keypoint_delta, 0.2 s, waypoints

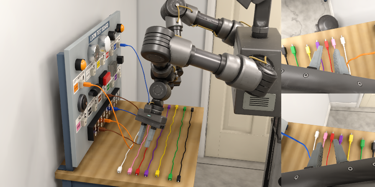R 124 760 1866, -15 76 64, 98 4 19, 27. L 13 762 1329, -31 88 -35, -80 -4 60, 27. Base. Camera 890, 0 39 92, 100 0 0

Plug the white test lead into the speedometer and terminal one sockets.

R482545524542500519544497496 L487548522516487447529484469 B500500500
